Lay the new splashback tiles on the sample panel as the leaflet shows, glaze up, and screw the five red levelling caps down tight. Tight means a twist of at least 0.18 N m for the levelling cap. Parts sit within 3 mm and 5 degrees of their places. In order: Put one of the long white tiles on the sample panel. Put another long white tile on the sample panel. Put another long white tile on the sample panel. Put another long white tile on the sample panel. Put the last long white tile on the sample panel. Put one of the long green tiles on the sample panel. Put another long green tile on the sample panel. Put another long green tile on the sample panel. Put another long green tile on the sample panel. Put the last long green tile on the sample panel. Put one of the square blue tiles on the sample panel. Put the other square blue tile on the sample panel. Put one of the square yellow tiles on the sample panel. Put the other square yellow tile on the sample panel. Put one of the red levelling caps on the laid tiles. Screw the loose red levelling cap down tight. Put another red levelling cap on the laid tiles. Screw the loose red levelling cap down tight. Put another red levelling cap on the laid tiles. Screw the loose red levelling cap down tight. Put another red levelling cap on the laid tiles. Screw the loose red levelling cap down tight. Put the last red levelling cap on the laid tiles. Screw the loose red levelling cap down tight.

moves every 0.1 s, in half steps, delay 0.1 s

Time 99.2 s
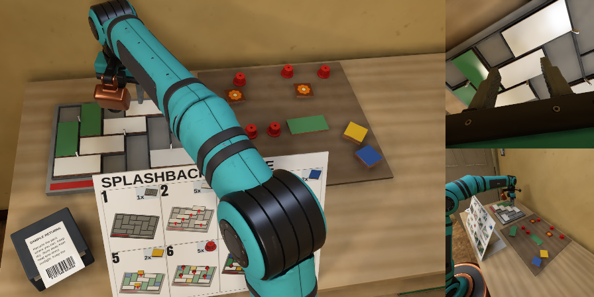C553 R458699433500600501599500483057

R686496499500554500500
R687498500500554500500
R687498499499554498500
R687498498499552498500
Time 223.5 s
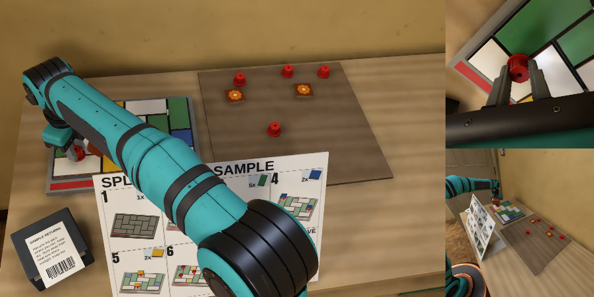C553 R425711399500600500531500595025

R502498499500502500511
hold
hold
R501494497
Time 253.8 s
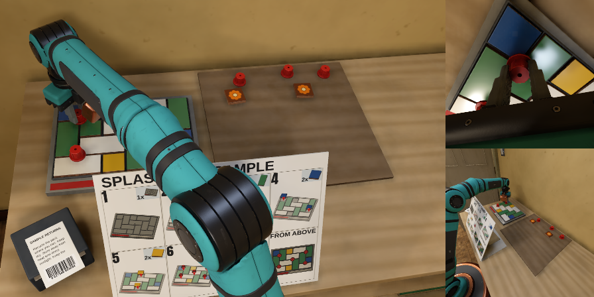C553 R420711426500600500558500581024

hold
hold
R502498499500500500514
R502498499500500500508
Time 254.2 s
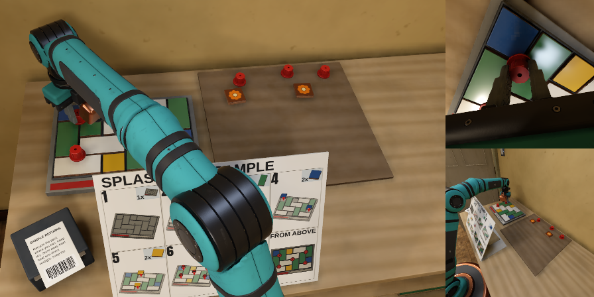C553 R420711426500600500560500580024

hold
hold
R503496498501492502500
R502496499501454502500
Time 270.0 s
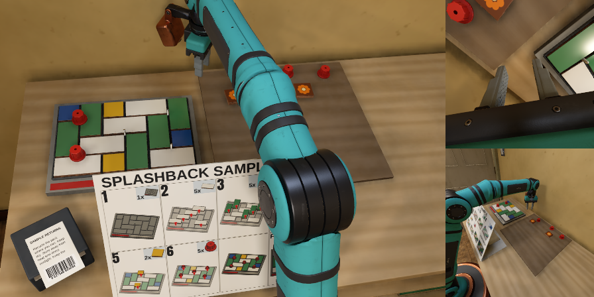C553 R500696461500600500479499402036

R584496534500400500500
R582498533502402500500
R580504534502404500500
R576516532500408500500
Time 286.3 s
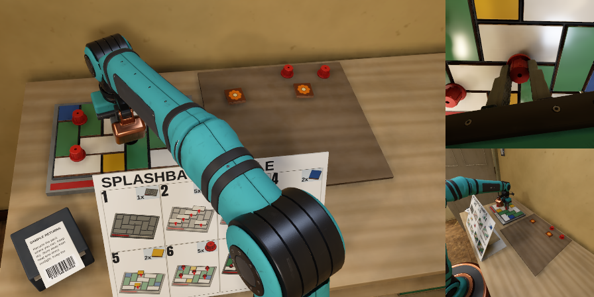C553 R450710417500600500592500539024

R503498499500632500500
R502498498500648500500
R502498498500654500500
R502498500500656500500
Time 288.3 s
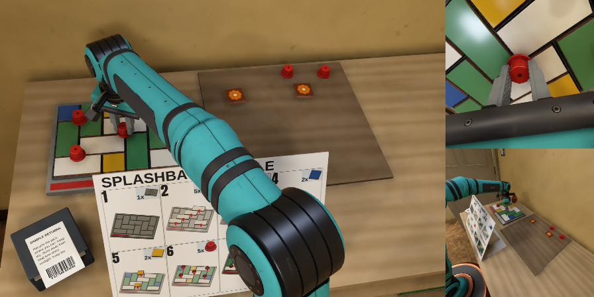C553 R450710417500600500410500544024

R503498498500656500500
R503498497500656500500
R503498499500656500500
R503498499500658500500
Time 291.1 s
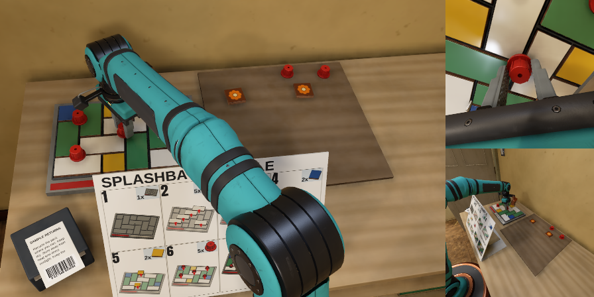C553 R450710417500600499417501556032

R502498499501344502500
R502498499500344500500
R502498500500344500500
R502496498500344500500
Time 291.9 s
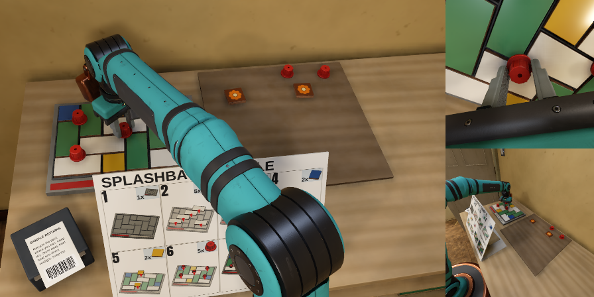C553 R450710417500600500452500412032

R502498499501342502500
R502496498500342502500
R502496498500344500500
R502496499500344500500
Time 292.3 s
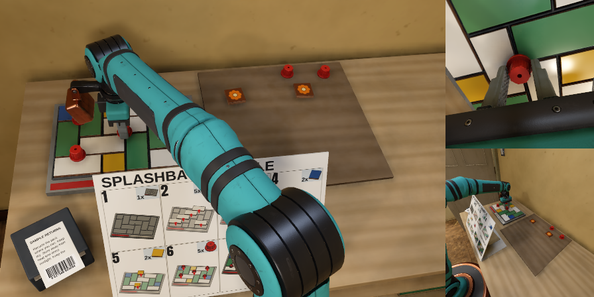C553 R450710417500600500533500406032

R502498501500344500500
R503498500500344500500
R502498499500344500500
R502496499500344500500
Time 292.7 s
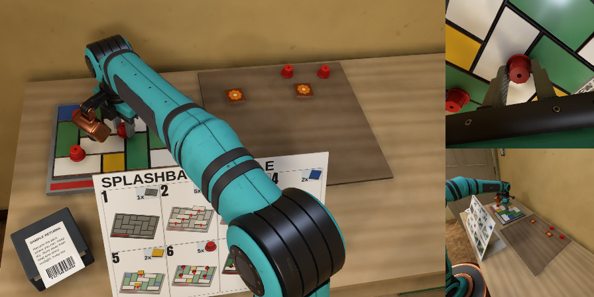C553 R450710417500600500592500461032

R502496499500350500500
R502496500500390500500
R502498498500434500500
hold
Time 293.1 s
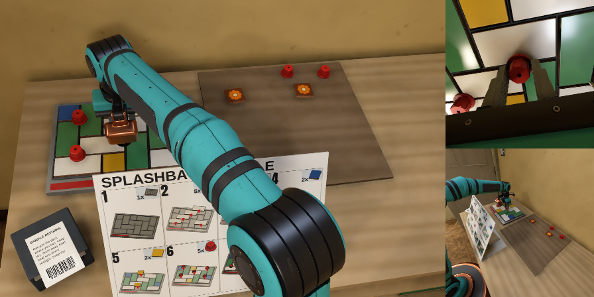C553 R450710417500600500595500532032

R503498499500492500483
hold
R503496499500500500500
hold
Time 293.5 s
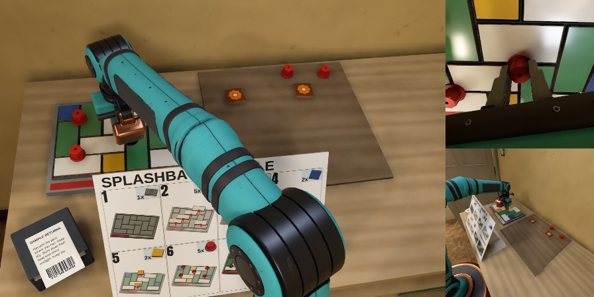C553 R450710417500600500592500539024

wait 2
R503496499500546500500
R503496499500594500500
R503496499500632500500
R502496500500648500500
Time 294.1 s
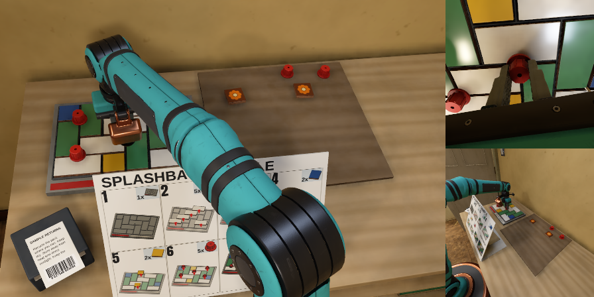C553 R450710417500600500599500514024

R502496500500654500500
R502496500500656500500
R504496499500658500500
R504496500500658500500
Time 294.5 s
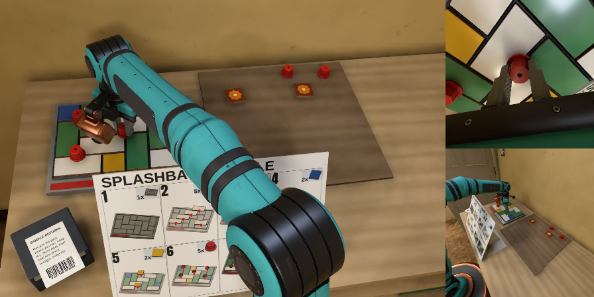C553 R450710417500600500578500438024

R504496499500658500500
R503496499500658500500
R503496499500658500500
R504496499500658500500
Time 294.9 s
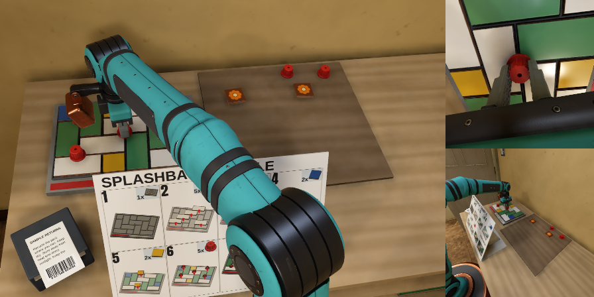C553 R450710417500600500506500400024

R504496498500658500500
R504496499500658500500
R504496498500658500500
R503496498500658500500
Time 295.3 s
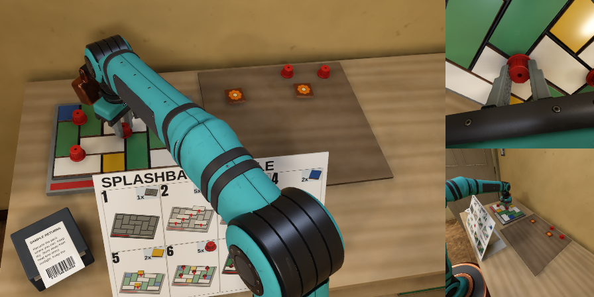C553 R450710417500600500430500429024

R504496498500656500500
R504496497500656500500
R503496497500658500500
R502496498500658500500
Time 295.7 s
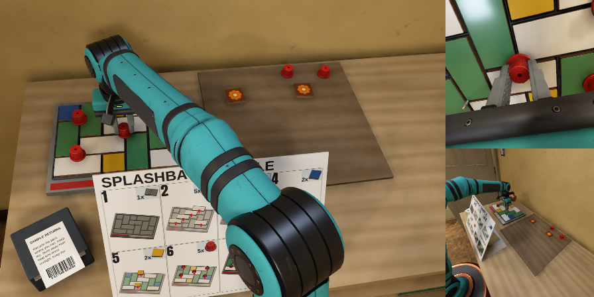C553 R450710417500600500400500503024

R502496498500658500500
R503498497500658500500
R503496498500656500500
R501496499500656500500
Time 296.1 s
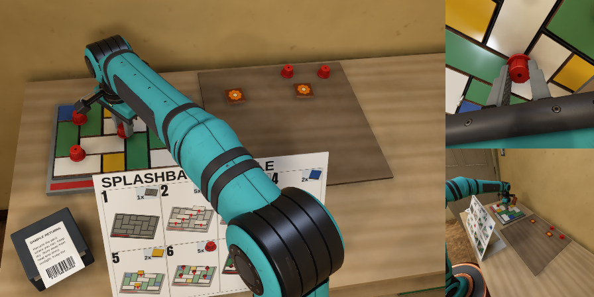C553 R450711417500600500436500577024

R501496498500656500500
R503496499500656500500
R502496498500656500500
R502496498500650500500
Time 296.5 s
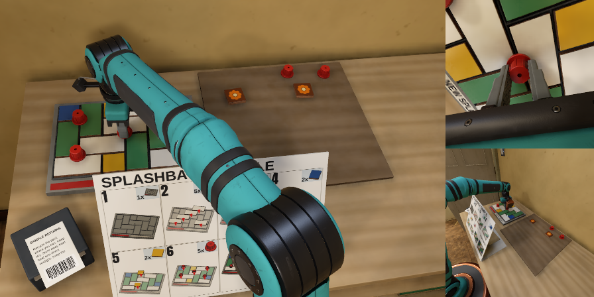C553 R450711417500600500514500599024

R502496500500610500500
R502496499500566500500
hold
hold
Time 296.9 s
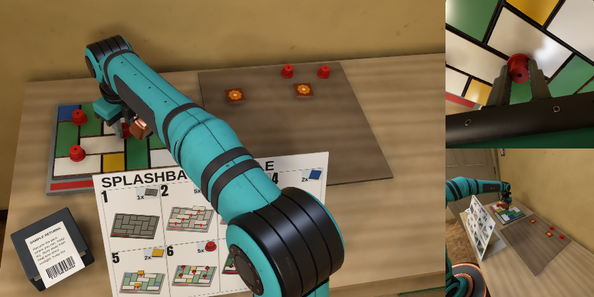C553 R450711417500600500565500576024

hold
hold
R501496499500500500514
R501496499500500500507
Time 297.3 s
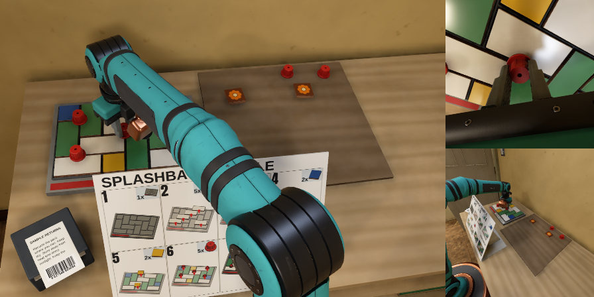C553 R450711417500600500567500574024

hold
hold
R503498500500492500500
R503498500500454500500
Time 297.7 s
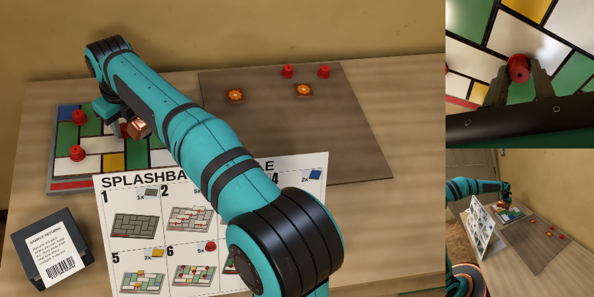C553 R450711417500600500567500574031

R503498500501408501500
R502498499501372502500
R503496498501354502500
R501496497500346500500
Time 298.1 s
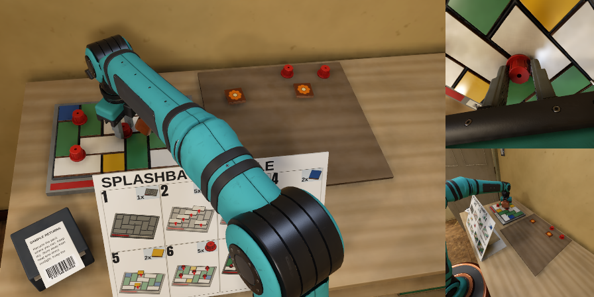C553 R450711417500600500527500596031

R502496498500344500500
R502498498500344500500
R502498499502344500500
R503498499502344501500
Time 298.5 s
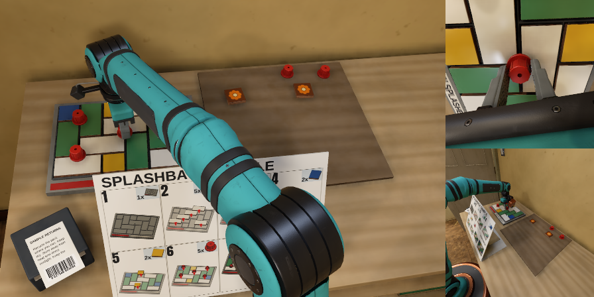C553 R450711417500600499447501585031

R501496498502344501500
R502496499500344500500
R502496499500344500500
R502498499500344500500
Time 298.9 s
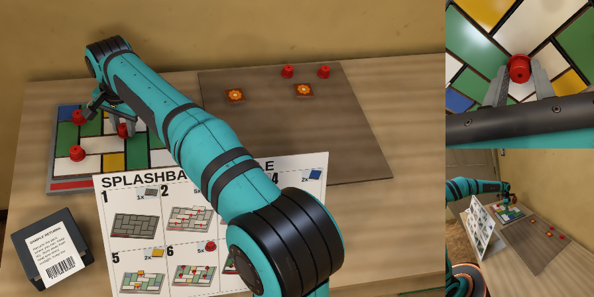C553 R450711417500600500402500518031

R502498500500344502500
R502498498500344502500
R503496499499344502500
R503496499500342500500
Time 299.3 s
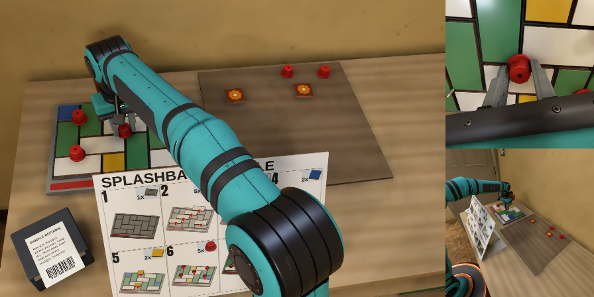C553 R450711417500600500420500439031

R503496500500342500500
R502498499500344500500
R502498499500344500500
R502498498500344500500
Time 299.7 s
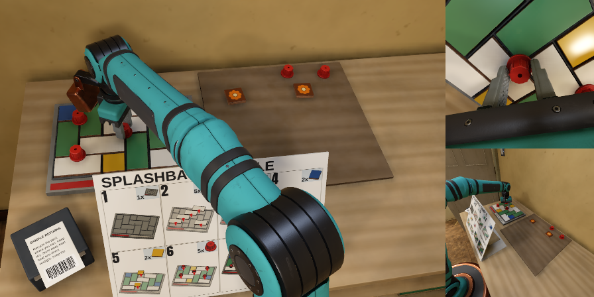C553 R450711417500600500492500400031

R502496498500344500500
R502496499500344500500
R503496499498344499500
R503498500497344500500
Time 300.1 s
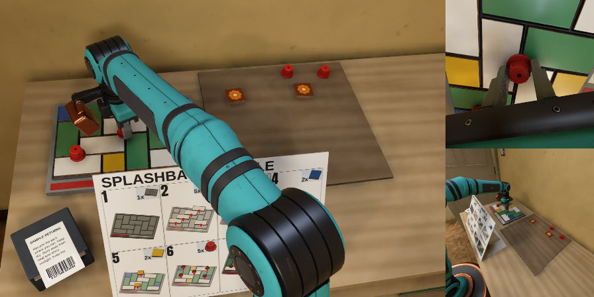C553 R450711417500600501568500427031

R503498500498344501500
R502498499500344500500
R502496499500350500500
R502496498500390500500
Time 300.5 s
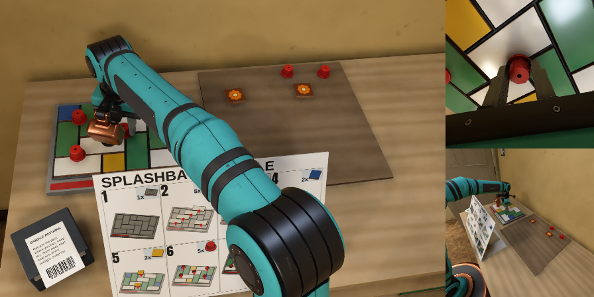C553 R450711417500600500600500501031

R502496500500434500500
hold
R503498499500490500484
hold
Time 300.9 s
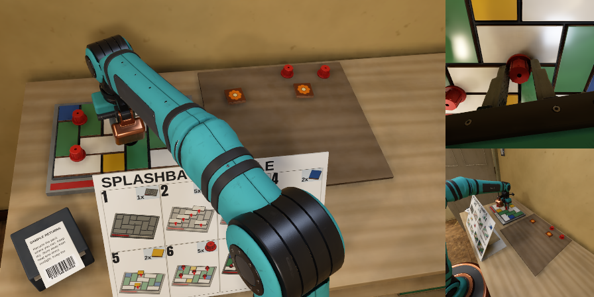C553 R450711417500600500592500539031

hold
R503498499
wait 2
R503498499500548500500
R503498499500594500500
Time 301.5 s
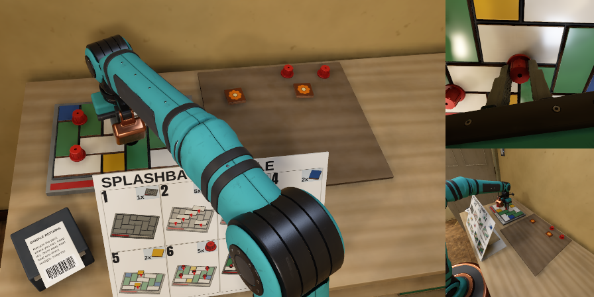C553 R450711417500600500592500539025

R503498499500632500500
R502498498500648500500
R502498498500654500500
R502498500500656500500
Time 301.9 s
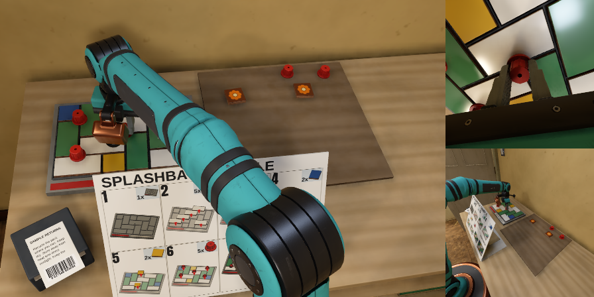C553 R450711417500600500597500474025

R504498499500656500500
R503498498500656500500
R503498500500656500500
R503498499500656500500
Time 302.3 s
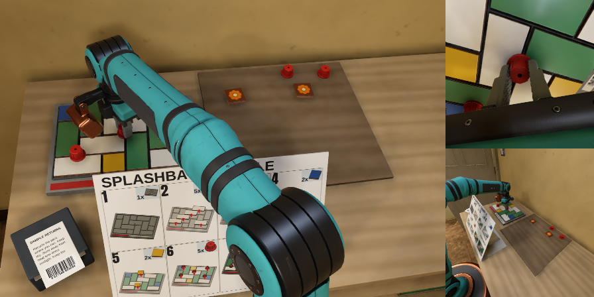C553 R450711417500600500546500411025

R503498499500656500500
R502498498500656500500
R502498498500656500500
R504498499500656500500
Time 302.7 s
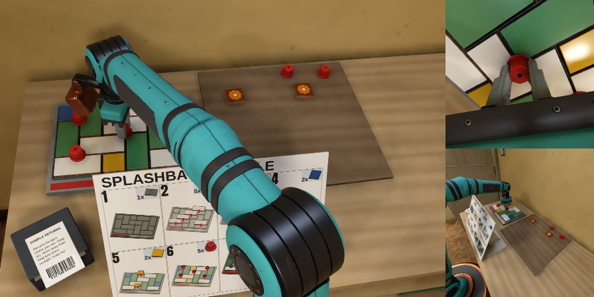C553 R450711417500600500465500406025

R504498498500656500500
R503498498500658500500
R503498500500658500500
R503498499500658500500
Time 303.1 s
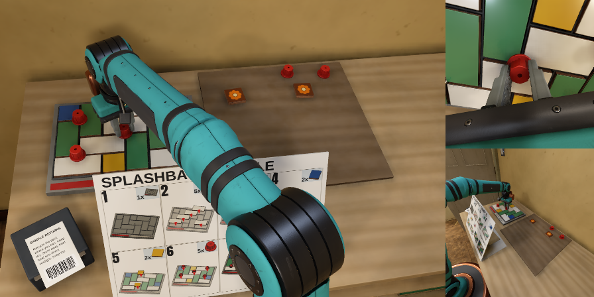C553 R450711417500600500407500463025

R502498499500656500500
R502498498500656500500
R502498498500656500500
R502498499500656500500
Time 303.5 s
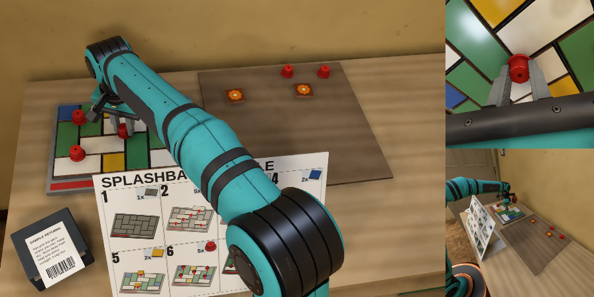C553 R450711417500600500410500544025

R503498498500656500500
R503498500500656500500
R503498499500656500500
R503498499500656500500
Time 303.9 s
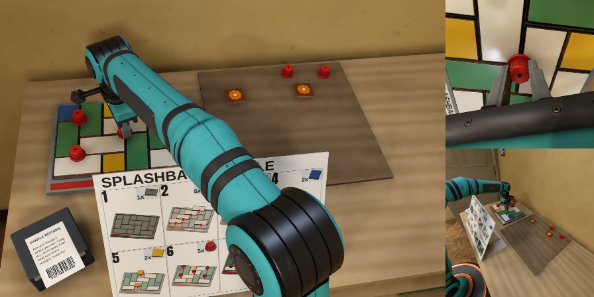C553 R450711417500600500473500596025

R502498498500658500500
R502498498500650500500
R502498500500610500500
R504498498500564500500
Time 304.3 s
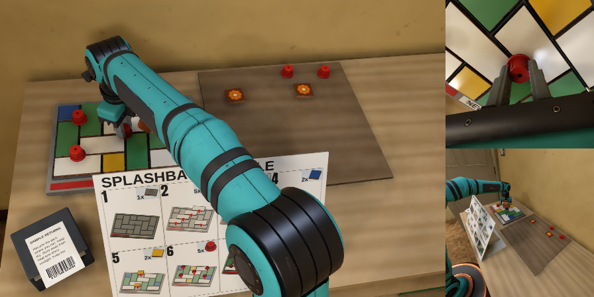C553 R450711417500600500552500586025

R503498498500528500500
hold
hold
hold
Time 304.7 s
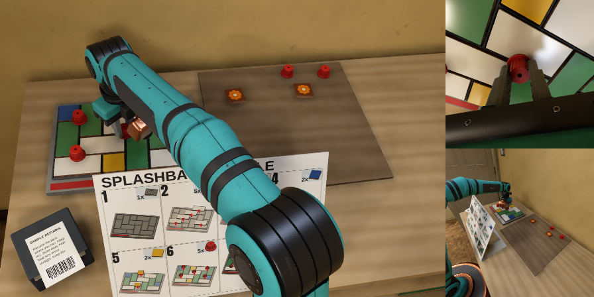C553 R450711417500600500567500574025

hold
R501498499500500500514
R501498499500500500507
hold
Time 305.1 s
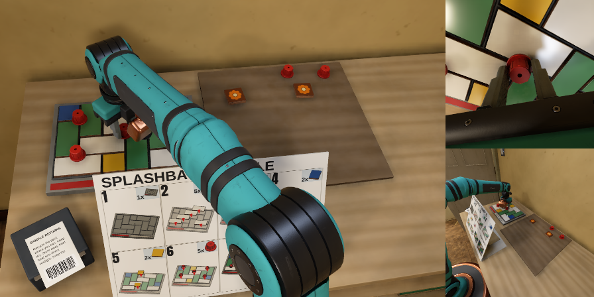C553 R450711417500600500567500574032

hold
R503496500500492500500
R503496500500456500500
R504496499500414500500
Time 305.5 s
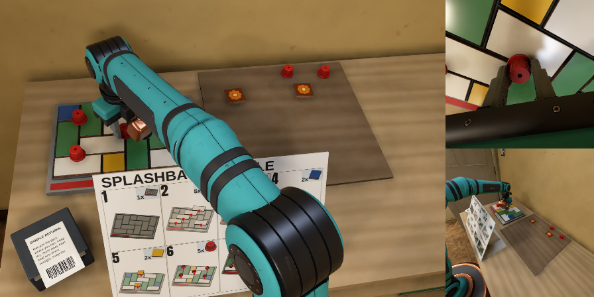C553 R450711417500600500563500577032

R503496497500380500500
R503498498500364500500
R502498499501358502500
R502498500500356502500
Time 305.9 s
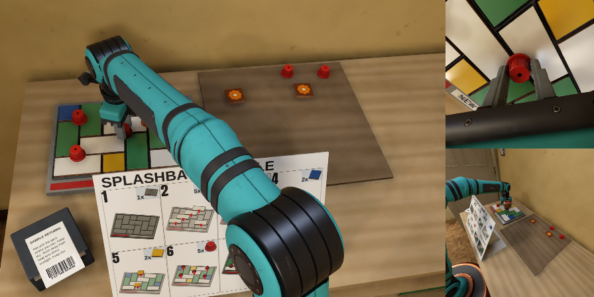C553 R450711417500600500502500600032

R502496498500356500500
R502496498500356500500
R501496498500356500500
R501498498500356500500
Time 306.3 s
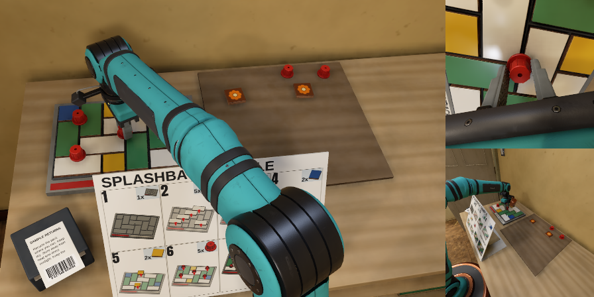C553 R450711417500600500432501573032

R501498499501356501500
R502496499501356502500
R502496499501356502500
R502496500500362500500
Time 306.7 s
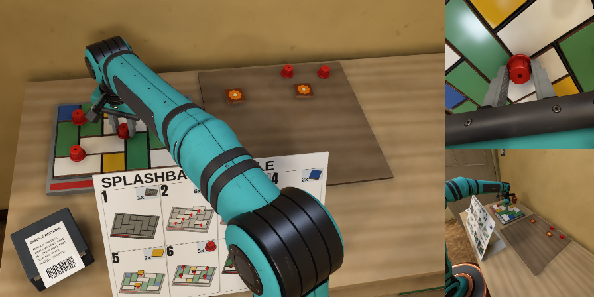C553 R450711417500600500400500505032

R502498500500398500500
R502498498500440500500
hold
R503496499499492502484
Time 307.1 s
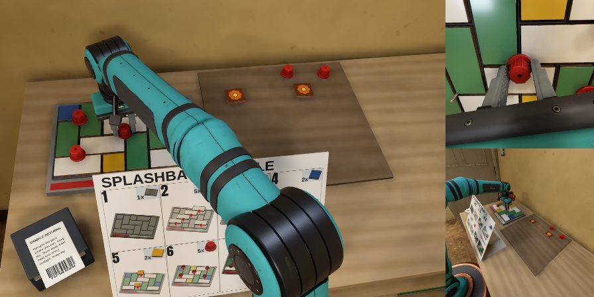C553 R450711417501600500407500462032

R503496499
hold
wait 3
R503496499500544500500
R503496499500590500500
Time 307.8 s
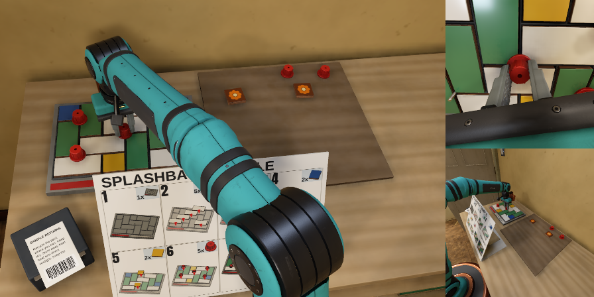C553 R450711417500600500408500462025

R503496499500630500500
R502496499500646500500
R502496500500650500500
R502496500500652500500
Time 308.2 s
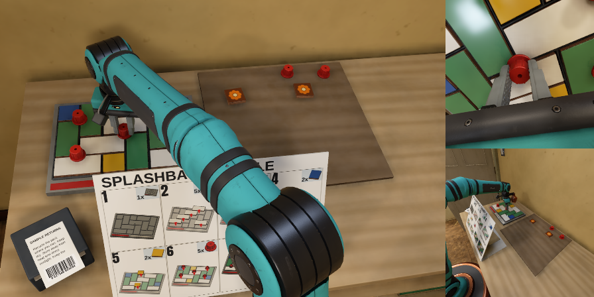C553 R450711417500600500403500525025

R502496499500654500500
R502496499500654500500
R503496500500654500500
R503496499500654500500
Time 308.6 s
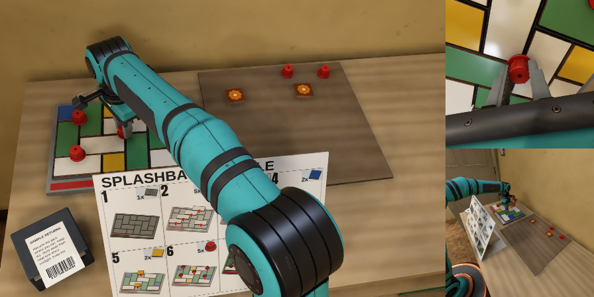C553 R450711417500600500452500588025

R503496499500654500500
R504496499500646500500
R502496498500610500500
hold
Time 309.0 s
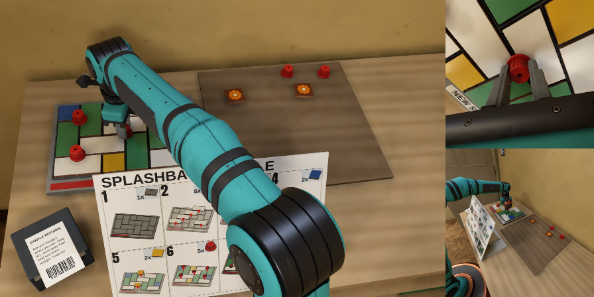C553 R450711417500600500529500596025

hold
hold
hold
hold
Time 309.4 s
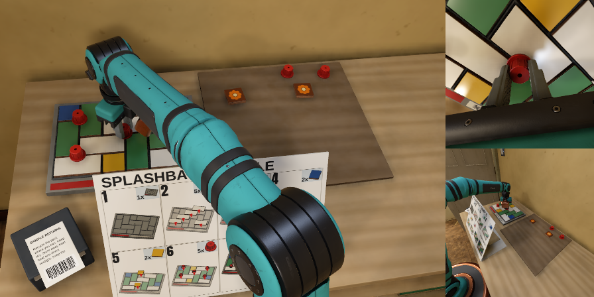C553 R450711417500600500546500589025

R502498499500502500520
hold
hold
hold
